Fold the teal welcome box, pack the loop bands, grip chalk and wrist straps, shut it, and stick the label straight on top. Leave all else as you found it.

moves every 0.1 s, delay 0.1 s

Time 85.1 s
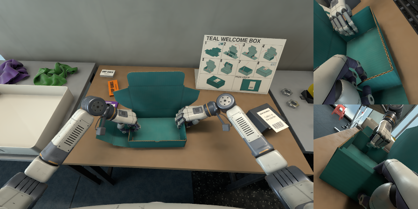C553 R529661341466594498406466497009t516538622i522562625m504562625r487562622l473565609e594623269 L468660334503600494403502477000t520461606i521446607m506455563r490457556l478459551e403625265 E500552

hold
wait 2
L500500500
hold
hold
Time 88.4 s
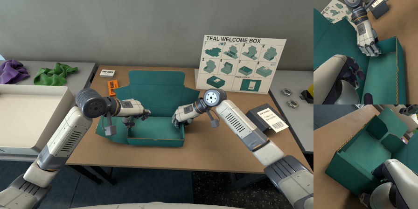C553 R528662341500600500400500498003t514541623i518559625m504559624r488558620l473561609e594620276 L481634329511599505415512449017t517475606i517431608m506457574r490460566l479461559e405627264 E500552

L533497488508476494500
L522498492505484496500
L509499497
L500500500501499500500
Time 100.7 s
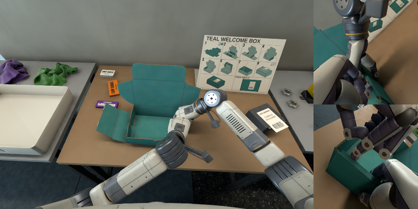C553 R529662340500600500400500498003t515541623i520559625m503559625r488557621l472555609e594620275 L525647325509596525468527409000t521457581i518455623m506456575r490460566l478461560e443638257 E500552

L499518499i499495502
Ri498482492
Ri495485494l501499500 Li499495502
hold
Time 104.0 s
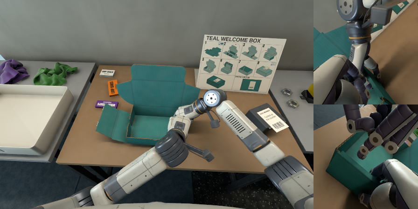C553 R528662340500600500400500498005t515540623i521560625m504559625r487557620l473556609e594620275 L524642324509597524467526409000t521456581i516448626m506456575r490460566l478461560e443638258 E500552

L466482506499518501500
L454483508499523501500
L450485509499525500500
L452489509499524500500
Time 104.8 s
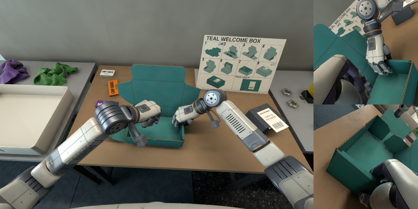C553 R529662340500600500400500498005t515540623i521560625m504559625r487557620l473556609e594620275 L495631329518597516425523438000t521456581i517452625m506456575r490460566l478461560e404624269 E500552

L464497511499519500500
L464498511499519500500
L465499512499519501500
L465498513499519500500
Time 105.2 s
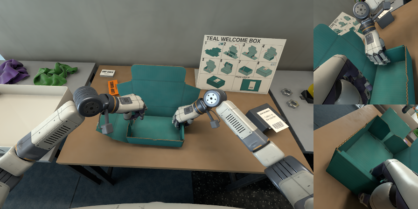C553 R529662340500600500400500498005t515540623i521560625m504559625r487557620l473556609e594620275 L480630334520597510411522460000t521456581i517452625m506456575r490460566l478461560e388611271 E500552

L466498513499519500500
L466499514499520501500
L467500515499520501500
L468499516500519501500
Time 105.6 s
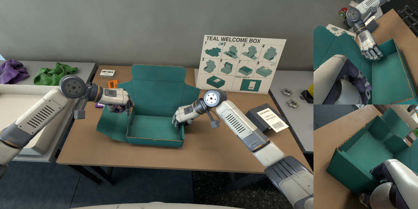C553 R529662340500600500400500498005t515540623i521560625m504559625r487557620l473556609e594620275 L466629339521598503404521484000t521456581i517452625m506456575r490460566l478461560e383604274 E500552

L471499514500518501500
L482499509500512500500
hold
L499501500
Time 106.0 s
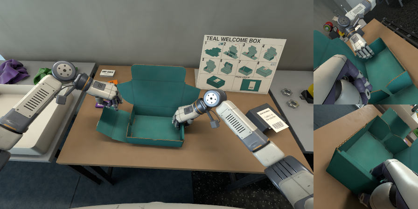C553 R529662340500600500400500498005t515540623i521560625m504559625r487557620l473556609e594620275 L455628344521598498402521507000t521456581i517452625m506456575r490460566l478461560e384601279 E500552

hold
hold
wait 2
Lt500500507i499492502m500500503r500500501
Lt498508529i499475505m499499520r500502513l501502505
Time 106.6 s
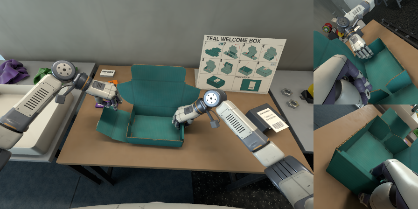C553 R528662340500600500400500498005t515540623i521560625m504559625r487557620l473556609e594620275 L455629344521598498403521507000t521456581i517452625m506456575r490460566l478461560e384601280 E500552

Lt495532542i501454502m498478541r498489539l500499526
Lt495551533i503454499m498445544r497453553l497475546
Lt496545514i502471497m499448528r496436539l493445539
Lt499527500i503484496m500465508r500453515l494438513
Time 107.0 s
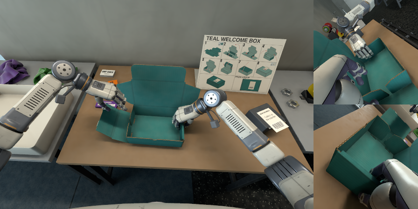C553 R528662340500600500400500498005t515540623i521560625m504559625r487557620l473556609e594620275 L455629344521598498402521507067t516495626i519406627m504420624r487434618l475450601e384601280 E500552

Lt499511498m500483500r501479499l498463497
Rt504516494m500496499r500498499 Lm500491499r501489498l500483493
hold
Lt500501500i500499500
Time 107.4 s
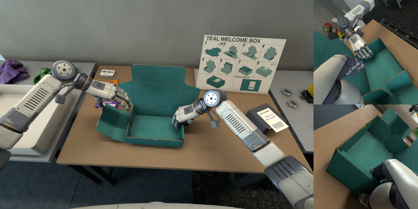C553 R528662340500600500400500498005t515540623i521560625m504559625r487557620l473556609e594620275 L455629344521598498403521507096t515512623i521395624m504395626r488398622l472399604e384601280 E500552

hold
hold
L478501503t500497501i500503501m500503500r500503500l500502501
L457503506t500495501i500505501m500505500r500505500l500503502
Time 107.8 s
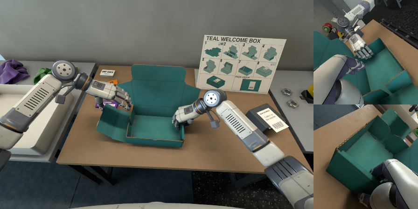C553 R528662340500600500400500498004t515540623i521560625m504559626r487557620l473556609e594620275 L454629344521598498403521507096t515513623i521395624m504394625r488393622l472396602e384601280 E500552

L446505508t500496501
L450508506t500495501i500502500r500505500l500504502
L456510506500500499500t500483504i500506501m500506501
L462511505t500494500i500497498m500505500r500504500
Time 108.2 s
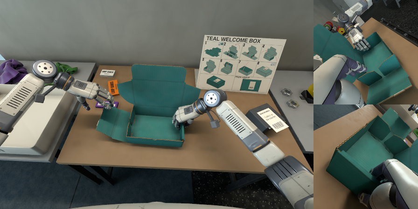C553 R529662340500600500400500498004t516540623i521560625m504559626r487557620l473556609e594620275 L434631346521598498403522507089t515506625i521405627m504399625r488400622l472401605e380598276 E500552

Rt503517494i499486496m500495498 L467513505500500499500t500499499m500504500r500504500l500499500
L471514504500501499500t500505498i501498498m500504500r500504500l501504502
L476516504500500498500t500500499i501501498m500504500r500504500
L481517503499500498500t500493501i500496499m500502500r500501500l500503501
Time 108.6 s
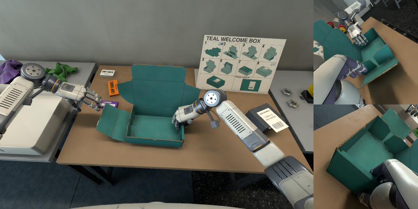C553 R528662340500600500400500498004t515540624i521560626m503559626r487557620l473556609e594620275 L421636348524597498403524508081t515502625i521407627m504405626r488405622l472403606e379598275 E500552

L487518502499500498500t501478500i500502501m500505499r500502500l500502501
L492519501500500498500t500497500i500501499m500504500r500504500l500503501
L498524501500500496500t500504499i500504499m500501500r500503500l500502501
L502528500500500494500t500490499i500505500m500505500r500503500l500502501
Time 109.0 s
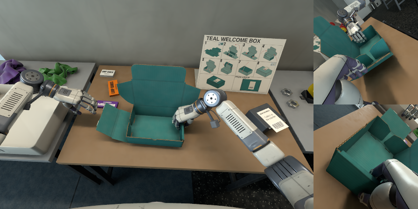C553 R528662340500600500400500498004t515540624i521560626m503559626r487557620l473556609e594620275 L416643349527596498404527507066t515490625i521408627m504410625r488408622l473407608e380599275 E500552

L507531500499500493500t500503499i500500499m500501500
Ri499485494 L511529499499500494500i500501499
L518517499500500496500i500500499m500498500e508508501
L525500498e501504497
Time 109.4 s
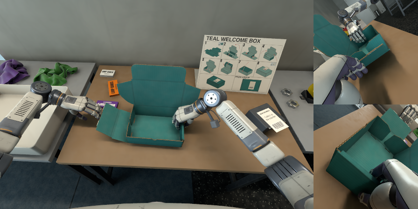C553 R528662340500600500400500498004t515540624i521560626m503559626r487557620l473556609e594620275 L420655348536593497407536507068t515493624i521410625m504411625r488410622l472408608e385604277 E500552

L534485498500500501500e497501494
L540477497500500502500
L542473497501500505500
L539474497501500507500
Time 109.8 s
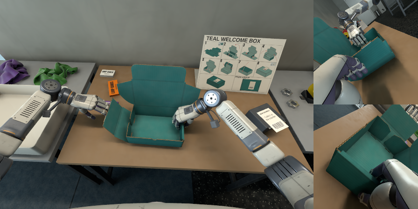C553 R528662340500600500400500498004t515540624i521560626m503559626r487557620l473556609e594620275 L434649348535594497406535507070t515495624i521410625m504411625r488410622l472408608e385605275 E500552

L538476497501500509500
L538479498501500511500
L538483497501500512500
L537487498501500512500m500499500
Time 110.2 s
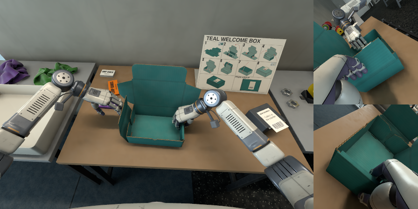C553 R529662340500600500400500498004t515540624i521560626m503559626r487557620l473556609e594620275 L448640347521598499402521508070t515495624i521410625m504411625r488410622l472408608e385604277 E500552

Rt503517493r501499500 L535492497501500511500
L533497498501500511500
L530502498500500510500m500498500
L527505498500500508500
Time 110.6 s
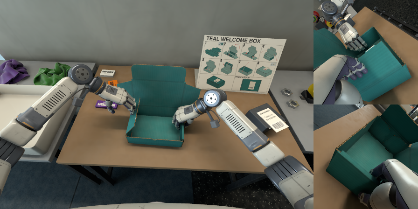C553 R529662340500600500400500498004t515540624i521560626m503559626r488558620l473556609e594620275 L462637346505600500400505508069t515496624i521411625m504411625r488410622l472408608e390603284 E500552

L521511498
L517515499i500497500
L511521499
L509523499t500498500i500499500m500499500r500502500l500502501
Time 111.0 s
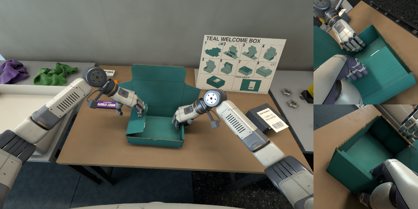C553 R529662341500600500400500498004t515540624i521560626m503559626r488558620l473556609e594620275 L469641345500600500400500508069t515496624i521413626m504411625r488410622l472408608e395605288 E500552

L506525499m500502500
L506525500t500496501i500504500m500504501r500504500l500504501
L504525500t500490500i500504500m500502500
L502525500t501480499i500509500m500504500r499505500l500505500
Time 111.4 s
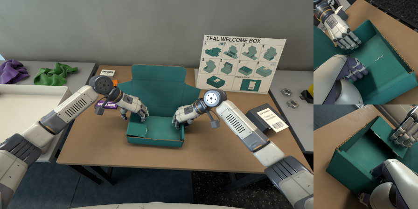C553 R529662341500600500400500498004t515540624i521560626m503559626r488558620l473556609e594620275 L472651345500600500400500508064t515493625i521414626m504414625r488413622l472412609e398608287 E500552

L499523500t502469495i500515499m500508499
L498520501t502473493i500515498m500509499r500505500l500504500
L498517500t501481496i500510499
L497514500i500511499m500507500r500509500l500509500
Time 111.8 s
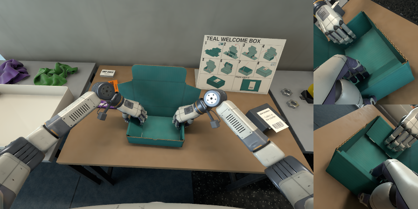C553 R529662341500600500400500498004t515540624i521559626m503558626r488557620l473556609e594620276 L471659345500600500400500507036t516475623i521425625m504422624r487419622l472417609e400611286 E500552

L495509500t500492499i500505500m500504500
L493505501t500494499i500501500m500502500
L493502501t500500501i500497500m500499500
L492500501t500497500i500504499m500503500r500506500l500505500
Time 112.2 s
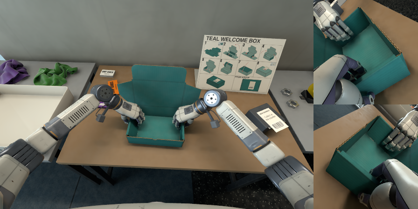C553 R529662340500600500400500498004t515540624i521559626m503558626r488557620l473556609e594620275 L469662345500600500400500508026t516469622i521429625m504427624r487427622l472425609e399612284 E500552

L493499501t501490498i500508499m500506500
L495499501500500501500t501488496i500510498r500504499
Lt501492498i499509499m500505500r500504499l500503500
Lt500497499i499507499r500503499l500503500
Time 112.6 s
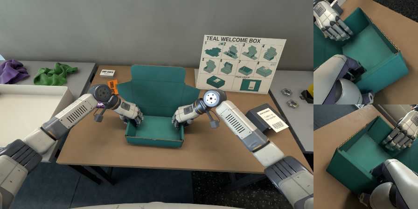C553 R528662340500600500400500498004t515540623i521560626m503559626r488558620l473556609e594620275 L467662345500600500400500508021t516465622i521429625m504429625r487429622l472430609e398611284 E500552

Lt500501501i500505500m500503500r501502499
Lt499503501i500503500
Lt499504501i500502500m500502500r500501500
L498500501t500499500i500504499m500503499
L499500501500500502500t500505501i500504500m500504500r500503500l500498500
L499500501500500503500t500499500i500503499m500502499r500501500l500501500
L500501501501499504500t501488496i500509498m500505498r500503499
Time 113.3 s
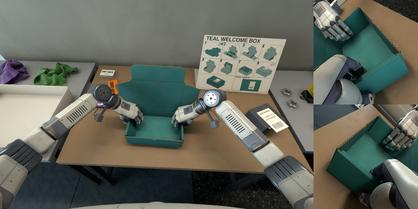C553 R528662340500600500400500498004t515541623i521560626m503559626r488558620l473556609e594620275 L467661345499600500400499508024t515469623i521430625m504429626r487430622l472432609e398611284 E500552

L499501501501499503500t502477492i499514496m500507497r500504499
L499500500500500502500t504469486i499520494m500511497r500505499
L499500501500500500500t504469485
L499499501500500498500i500520494m501511497r501505499
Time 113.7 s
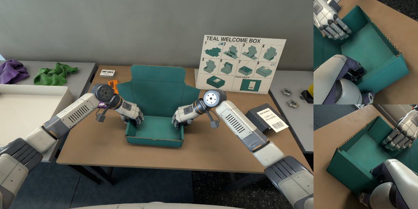C553 R528662340500600500400500498004t515541623i521560626m503559626r488558620l473556609e594620275 L468662345496600500400496508019t515465623i521431625m504431625r487431621l472433609e398611285 E500552

L499498501500499496500t504470485i500519494m501510497r501505499l500502500
L500497500499500494500i499518494r500504499e496499497
L501498500499500492500t503474488m500507498l501503500
L501498500499500490500i499516494m500507498r500502500l501503500
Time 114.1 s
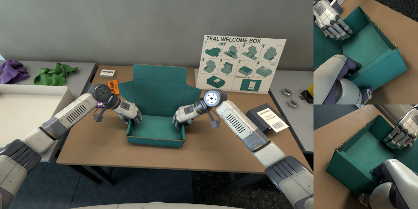C553 R529662341500600500400500498004t516540624i521559626m503558626r488557620l473556609e594620275 L467661345500600500400500507004t516458620i521439624m505438623r488437620l472435609e397611284 E500552

L500498500499500488500r500503500
L500498500499500485500t504475487i499517494m500508497l500503499
L500498501499500486500r500504499
L500498501499500488500r501505499
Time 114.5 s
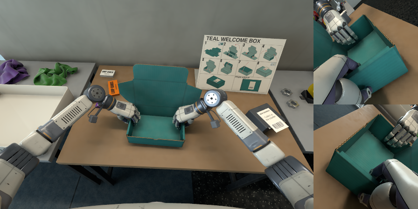C553 R529662340500600500400500498004t516540624i521559626m503558626r488557620l473556609e594620275 L467661345516599498402516508003t516457621i521439624m504438624r487437621l472436610e396612281 E500552

hold
L502498501500499498500
L503499501501499503500
L504500501502498507500
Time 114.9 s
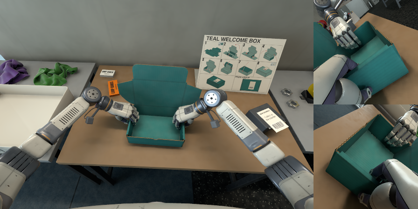C553 R529662341500600500400500498004t515540624i521559626m503558626r488557620l473556609e594620275 L466661345524597497403524508003t516457621i520439625m504439624r488438621l472436609e397614279 E500552

L505501501502498512500t503476488m500508496r500505498l500503500
L506502501502499517500
L505501501501499516500
hold
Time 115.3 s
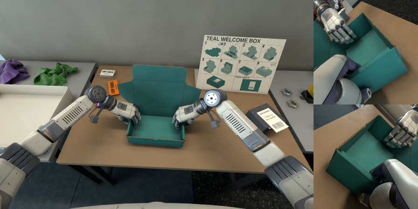C553 R529662341500600500400500498004t515540624i521559626m503558626r488557620l473556609e594620275 L467662345508600499401508508003t515458621i520440624m504439624r488439621l472437609e397612282 E500552

L502500500
L502500500500500500500t504474487i500515494l501502500
hold
R500500500
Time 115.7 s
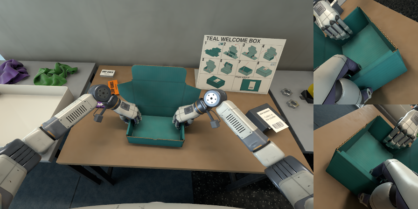C553 R529662341500600500400500498004t515540624i521559626m503558626r488557620l473556609e594620275 L467662345500600500400500508004t515459622i520440624m504439624r488439621l472439609e398611284 E500552

Ll499500500
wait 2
R500500500
hold
Rt504517493m501495497r499500500
hold
Rt504517494i499487495
Rt501508497i500494498m500498499
Rt500499500i500501500m499500500r501500500
Rt500497500i500503500m499503500r501503500l500503500
Rt500496500i500504500m500504500r500505500l500505500 Lt503475487m501508496
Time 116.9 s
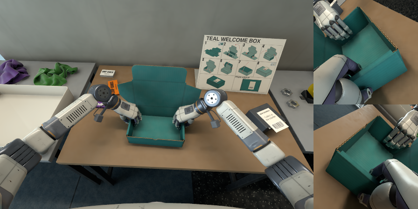C553 R529662340500600500400500498006t516539624i522560626m504559625r487558620l473556609e594620275 L467662345500600500400500508004t515459622i520440624m504439624r488439621l472439609e398611284 E500552

Rm500504500r500502500
Ri500501500m500502500
Lt503473487i500517494m500510496l500503499
hold
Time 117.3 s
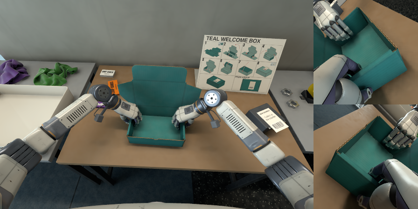C553 R529662340500600500400500498014t515535624i522564626m503563625r488561620l473561609e594620275 L467662345500600500400500508004t515458622i520440624m504439624r488439621l472439609e398611284 E500552

Rt500494500i500503499m500503500r500505501l500507500
hold
Rt500494501r500505501
Rl500502500
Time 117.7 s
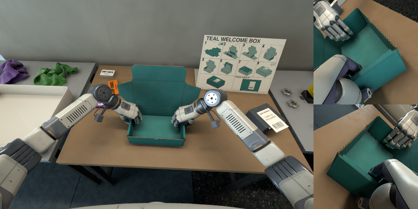C553 R529662340500600500400500498020t515531624i522566625m503565625r488564621l473567609e594620275 L467662345500600500400500508003t515458622i521440625m504440624r488440621l472440609e398611284 E500552

Rt500495500i499504500m501504500r500505500l500505500
hold
hold
Rt500498500r500502500
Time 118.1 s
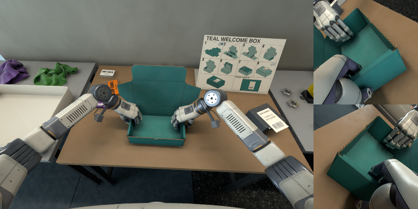C553 R529662340500600500400500498027t515526624i521569625m504568625r488568621l473571609e594620275 L467662345500600499400500508003t515458622i521440625m504440624r488440621l472440609e398611284 E500552

R500495500m500501500
R499487500
R499473500
R499461500
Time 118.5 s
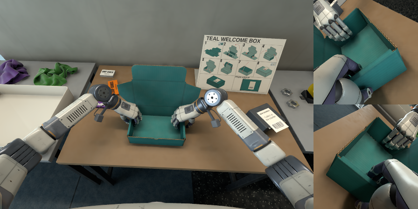C553 R529661340500600500400500498032t515524624i521570625m504570625r488571621l473573609e595620276 L467662345500600499400500508003t515458622i521440625m504440624r488440621l472440609e398611284 E500552

R499458500
R500464500
R499474500500501500500 Lt502474487i499517493m501511495r501505498
R498483499500502501500
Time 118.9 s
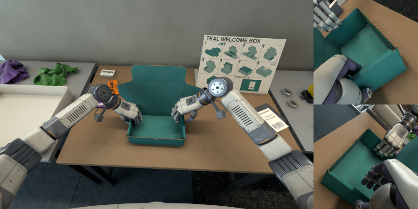C553 R528645340500600501400500498032t515524624i521570625m504570625r488571621l473573609e597616279 L467662345500600499400500508003t515458622i521440625m504440624r488440621l472440609e398611284 E500552

R495489498500505502500
R493491496500507502500
R490492494501510502500
R488492493501513503500
